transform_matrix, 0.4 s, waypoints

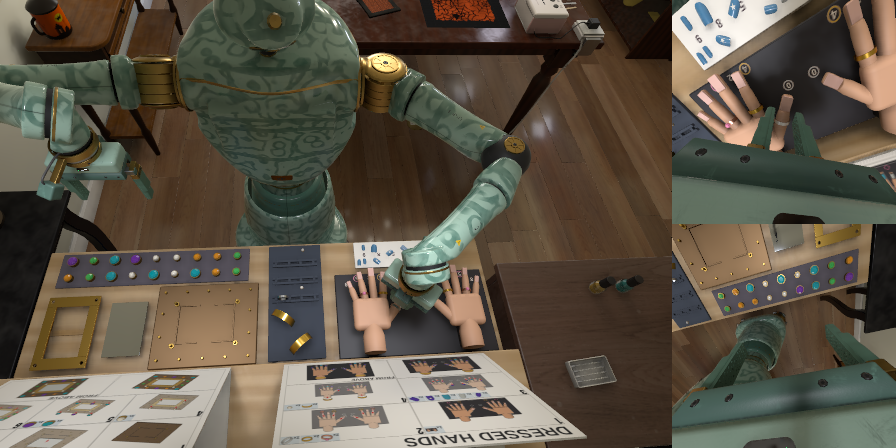R 368 -294 1045, 0 0 -100, 0 -100 0, 110. L 540 277 857, 0 0 -100, 64 77 0, 26. Base. Camera 784 75 1682, -47 7 -88, 5 100 5
right matrix: 1.000 0.000 -0.003 0.368 0.000 -1.000 0.002 -0.294 -0.003 -0.002 -1.000 1.045; gripper: 0.110
left matrix: -0.765 0.644 0.000 0.540 0.644 0.765 0.000 0.277 0.000 0.000 -1.000 0.857; gripper: 0.026
base: 0.000 0.000 0.000

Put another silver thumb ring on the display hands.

left matrix: -0.872 0.490 0.001 0.531 0.490 0.872 -0.001 0.222 -0.001 -0.001 -1.000 0.875; gripper: 0.032
